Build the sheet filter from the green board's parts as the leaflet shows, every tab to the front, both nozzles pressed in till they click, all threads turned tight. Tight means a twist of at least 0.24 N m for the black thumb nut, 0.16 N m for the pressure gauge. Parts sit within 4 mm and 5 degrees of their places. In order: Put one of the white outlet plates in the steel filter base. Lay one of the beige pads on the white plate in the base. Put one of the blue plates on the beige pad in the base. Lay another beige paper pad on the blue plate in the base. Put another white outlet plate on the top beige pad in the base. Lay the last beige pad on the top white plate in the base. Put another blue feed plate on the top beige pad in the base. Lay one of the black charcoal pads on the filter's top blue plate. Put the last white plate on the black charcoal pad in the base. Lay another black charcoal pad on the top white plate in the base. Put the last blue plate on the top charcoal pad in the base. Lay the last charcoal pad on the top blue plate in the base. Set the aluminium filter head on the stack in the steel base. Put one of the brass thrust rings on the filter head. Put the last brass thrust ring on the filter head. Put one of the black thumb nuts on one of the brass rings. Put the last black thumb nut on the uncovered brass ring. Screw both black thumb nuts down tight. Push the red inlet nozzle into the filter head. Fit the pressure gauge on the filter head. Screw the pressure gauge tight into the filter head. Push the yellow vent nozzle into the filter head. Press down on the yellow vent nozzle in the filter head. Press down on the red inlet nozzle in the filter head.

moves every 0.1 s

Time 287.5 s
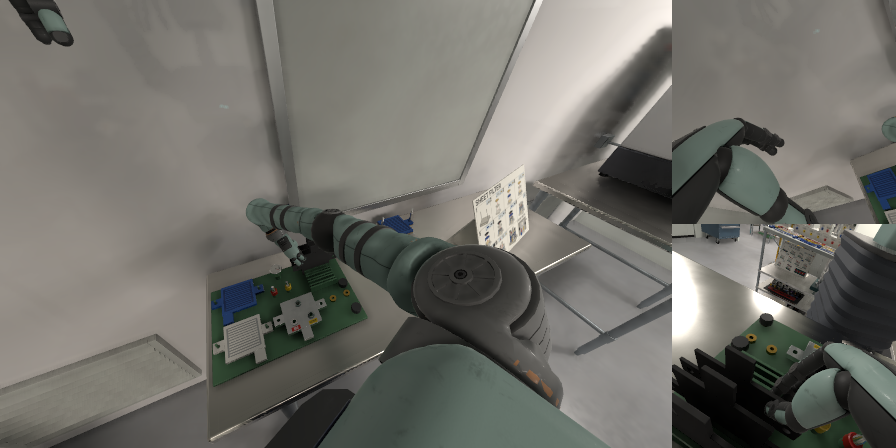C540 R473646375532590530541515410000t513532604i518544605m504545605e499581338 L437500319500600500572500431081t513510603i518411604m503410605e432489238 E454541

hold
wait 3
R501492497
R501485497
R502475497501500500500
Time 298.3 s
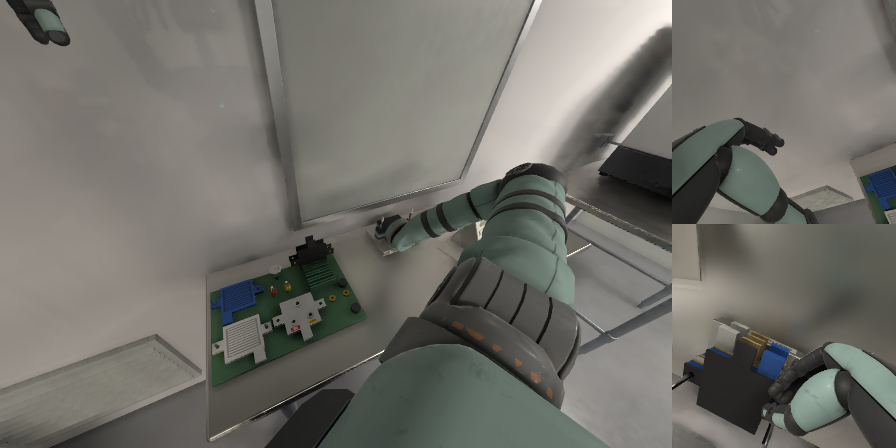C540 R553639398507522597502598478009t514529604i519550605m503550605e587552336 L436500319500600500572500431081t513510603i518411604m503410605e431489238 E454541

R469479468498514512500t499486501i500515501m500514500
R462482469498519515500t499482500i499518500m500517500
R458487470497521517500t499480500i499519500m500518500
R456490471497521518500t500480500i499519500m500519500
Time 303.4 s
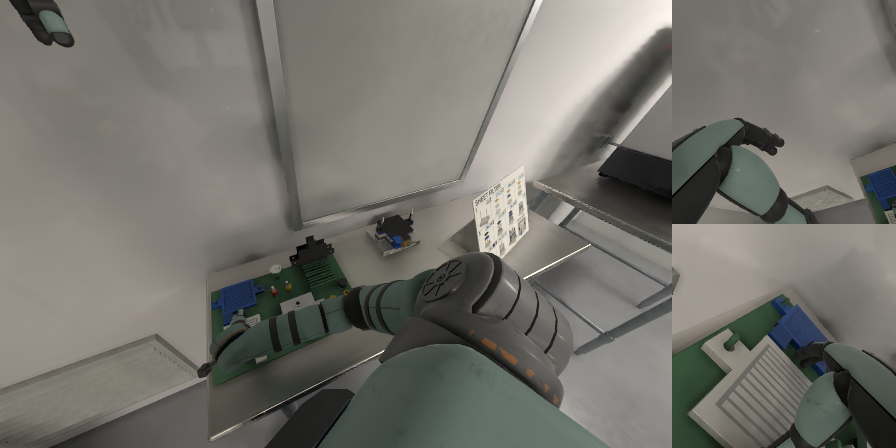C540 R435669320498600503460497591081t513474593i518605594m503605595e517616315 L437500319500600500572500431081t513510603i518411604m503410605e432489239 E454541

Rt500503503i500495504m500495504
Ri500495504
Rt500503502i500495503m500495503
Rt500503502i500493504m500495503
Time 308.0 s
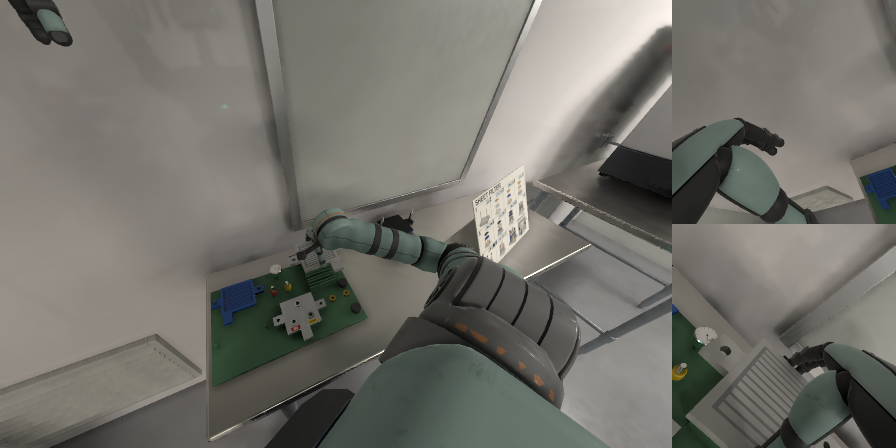C540 R488623363498600502460497592081t512483600i518594601m503594603e568598331 L437500319500600500572500431081t513510603i518411604m503410605e432489238 E454541

R540493531
R540494531
R541495531
R541495530
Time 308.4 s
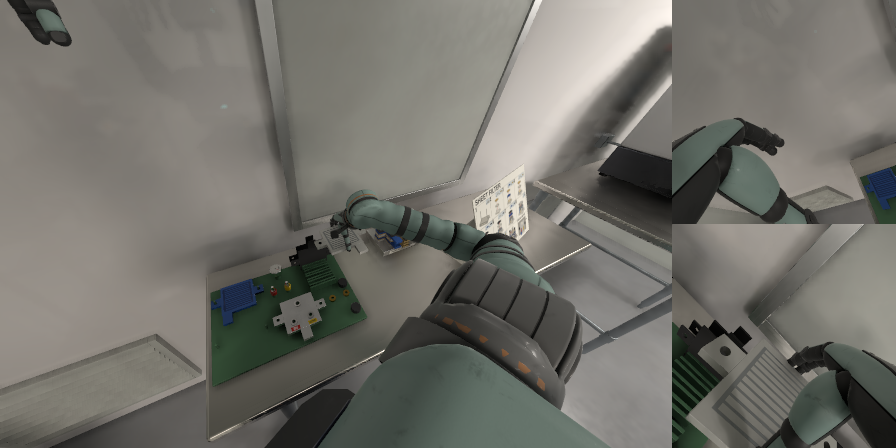C540 R506622378498600502460497591081t512483600i518594601m503594604e584588328 L437500319500600500572500431081t513510603i518411604m503410605e432489238 E454541

R540496530t500529505
R540497531
R541498531
R540499530e509495493
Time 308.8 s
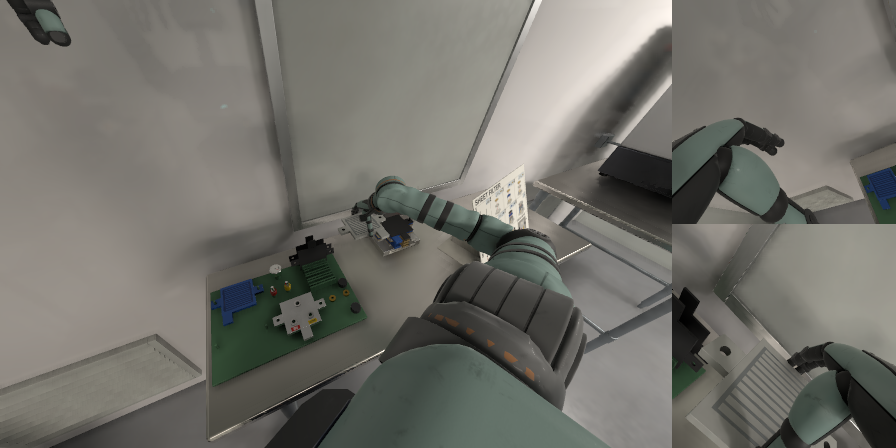C540 R524621393498600503460497591081t512483600i518594601m503594604e592581324 L436500319500600500572500431081t513510603i518411604m503410605e431489238 E454541

R540500530e505498495
R540502530
R540502531
R540504530
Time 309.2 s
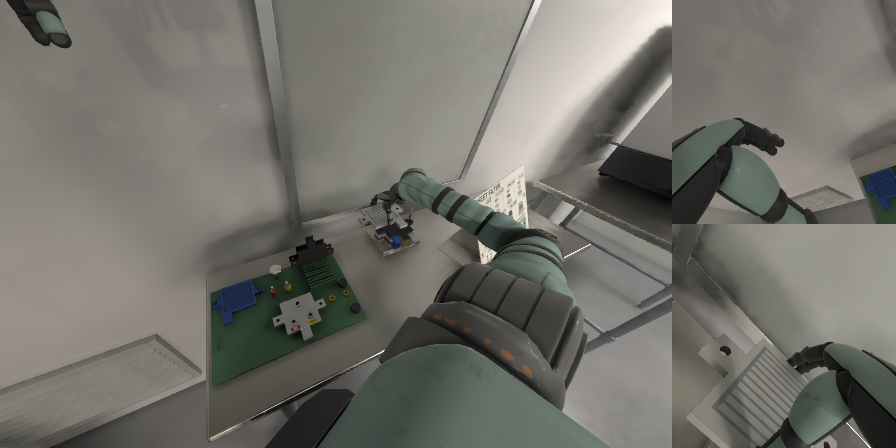C540 R542623407498600503460497592081t512483600i518594601m503594604e593580323 L436500319500600500572500431081t513510603i518411604m503410605e431489238 E454541

R539506530
R538510529t500528505i499477505
R536513527500500499500
R524513518
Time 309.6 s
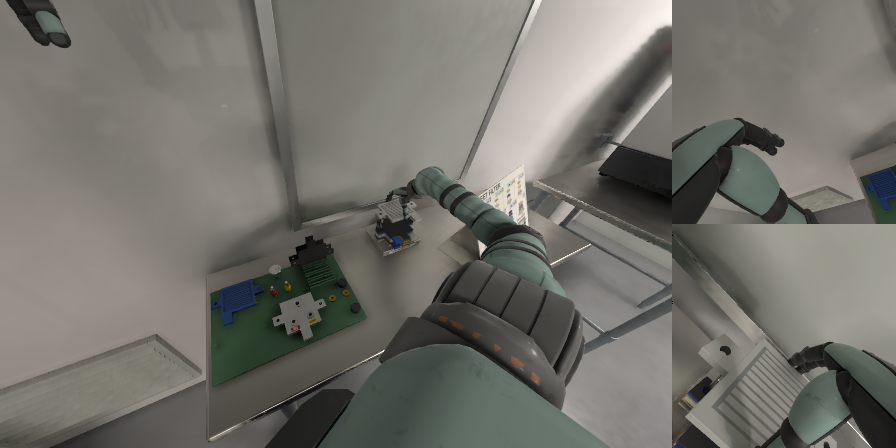C540 R557627419498600503460497592081t513483600i518594601m503594604e589581327 L436500319500600500572500431081t513510603i518411604m503410605e431489238 E454541

R512511508
R504506502
hold
hold
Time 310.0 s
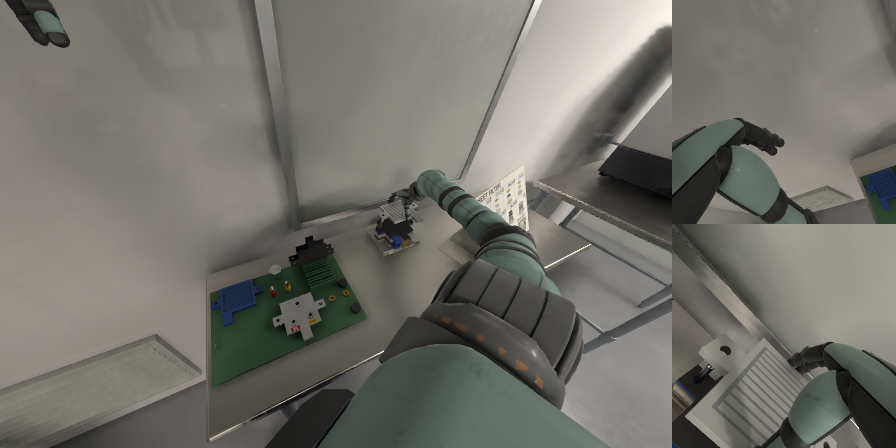C540 R560631422499600503460497592081t513483600i518594601m503594604e586583328 L436500319500600500572500431081t513510603i518411604m503410605e431489238 E454541

hold
hold
Rt500527505
R500498499500500501500
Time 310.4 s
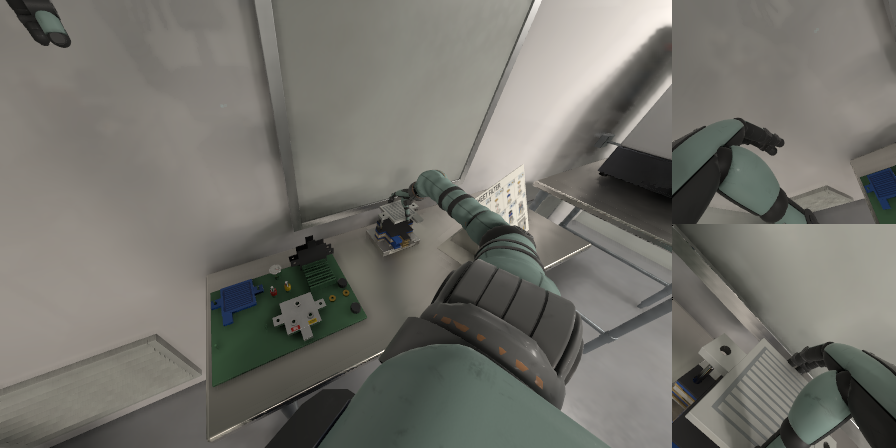C540 R560631422499600503460497592081t513483600i518594601m503594604e586583329 L436500319500600500572500431081t513510603i518411604m503410605e431489238 E454541

R500498499499500503500
R500497500498500504500
R500497500498500503500
hold
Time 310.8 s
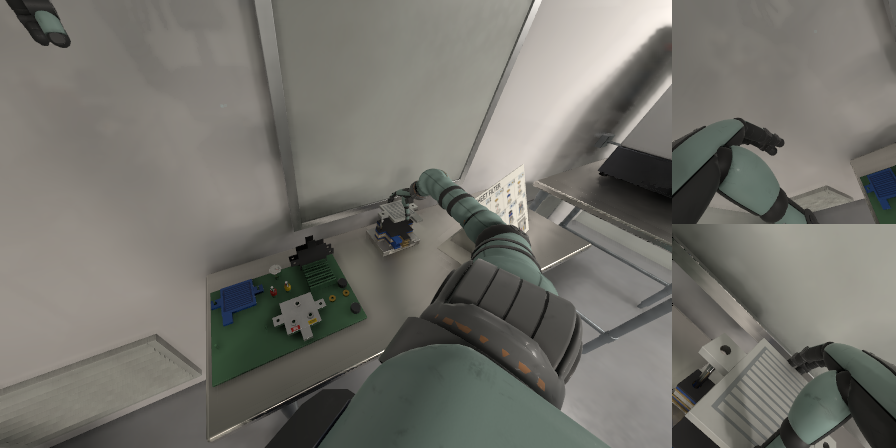C540 R560631423494600500460498592081t513483600i518594601m503594604e585583330 L436500319500600500572500431081t513510603i518411604m503410605e431489238 E454541

R500498498500500501500
hold
Rt499526505
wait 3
R500497498
hold
R500497498t498526505i499476505m501482503
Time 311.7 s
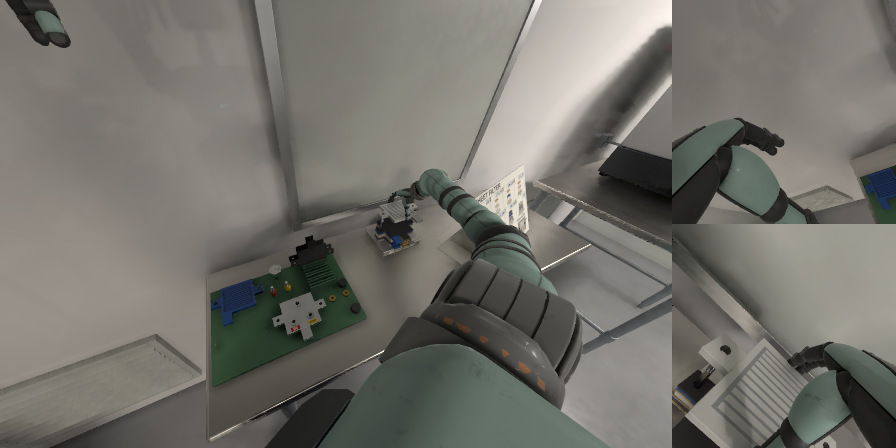C540 R560631422494600500460497592081t513483600i518594601m503594604e585583330 L436500319500600500572500431081t513510603i518411604m503410605e431489238 E454541

hold
hold
R500498498
R500500498501500499500
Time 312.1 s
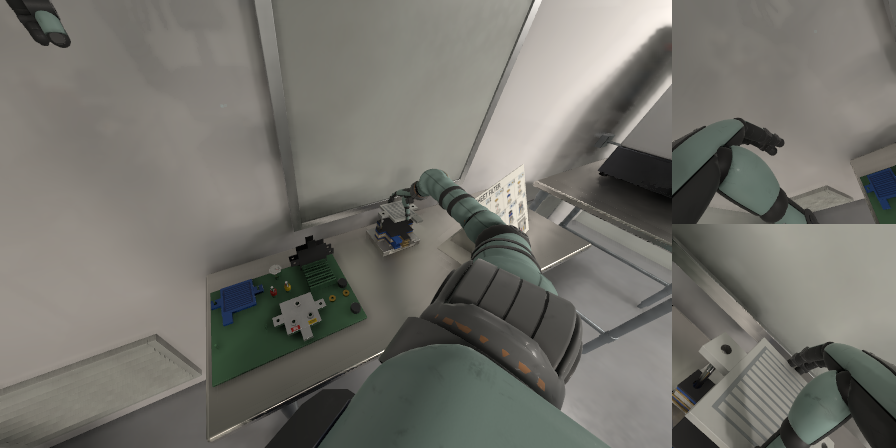C540 R560631423494600500460497592081t513483600i518594601m503594604e585583330 L436500319500600500572500431081t513510603i518411604m503410605e431489238 E454541

R500502498
R500503498
R500502498
R499502498
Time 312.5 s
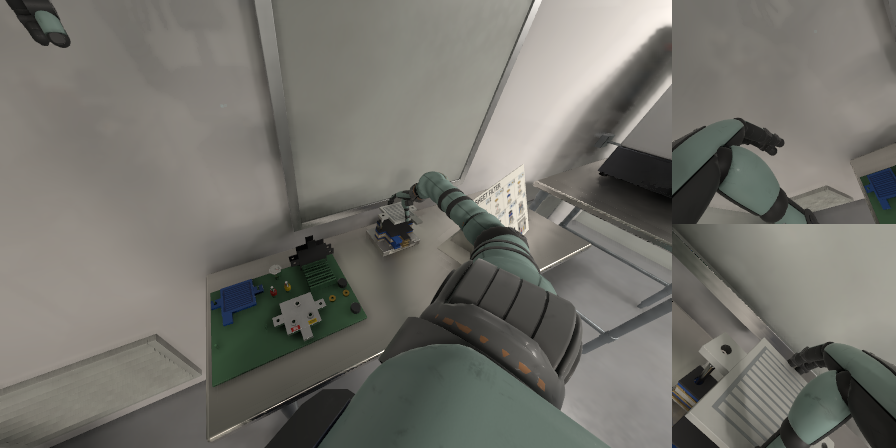C540 R560633422495600501460497592081t513483600i518594601m503594604e584584329 L436500319500600500572500431081t513510603i518411604m503410605e431489238 E454541

R499501498
R500500498
hold
hold
Rt498525505m500482502
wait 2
